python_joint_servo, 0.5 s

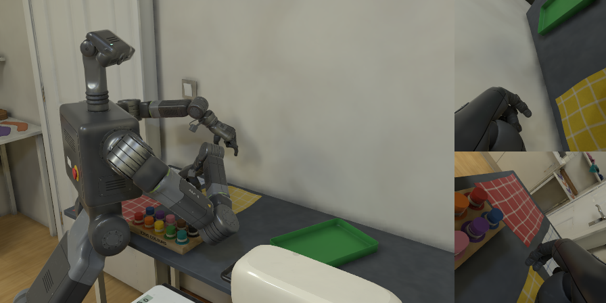R joints 43 14 -56 108 70 -81 -52, 323 79 105, 17 15 -97, -50 86 5, 58, tips 15 10 125, 24 84 126, 6 84 125, -10 40 66, -21 39 59. L joints 74 49 -72 102 63 -60 -4, 546 187 191, 25 20 -95, -62 78 0, 38, tips 15 -10 125, 15 -83 125, 6 -43 74, -10 -41 65, -21 -39 59. Torso joints 326. Base. Camera -316 -1299 831, 47 81 -35, 86 -50 0
right.servo_j([0.747, 0.251, -0.970, 1.884, 1.223, -1.412, -0.912])
right.gripper.move(0.058)
right.move_thumb(0.015, 0.010, 0.125)
right.move_index(0.024, 0.084, 0.126)
right.move_middle(0.006, 0.084, 0.125)
right.move_ring(-0.010, 0.040, 0.066)
right.move_little(-0.021, 0.039, 0.059)
left.servo_j([1.295, 0.856, -1.256, 1.783, 1.107, -1.040, -0.065])
left.gripper.move(0.038)
left.move_thumb(0.015, -0.010, 0.125)
left.move_index(0.015, -0.083, 0.125)
left.move_middle(0.006, -0.043, 0.074)
left.move_ring(-0.010, -0.041, 0.065)
left.move_little(-0.021, -0.039, 0.059)
torso.move(0.326)
base.move(0.000, 0.000, 0.000)

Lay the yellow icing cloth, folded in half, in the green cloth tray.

right.servo_j([0.775, 0.157, -1.004, 1.733, 0.974, -1.276, -0.833])
right.gripper.move(0.070)
right.move_thumb(0.015, 0.004, 0.125)
right.move_index(0.024, 0.090, 0.126)
right.move_middle(0.006, 0.090, 0.125)
right.move_little(-0.022, 0.039, 0.058)
left.servo_j([1.158, 0.790, -1.295, 1.554, 1.168, -0.811, -0.387])
left.gripper.move(0.032)
left.move_thumb(0.015, -0.012, 0.124)
left.move_index(0.015, -0.078, 0.125)
left.move_ring(-0.010, -0.041, 0.066)
left.move_little(-0.021, -0.039, 0.060)
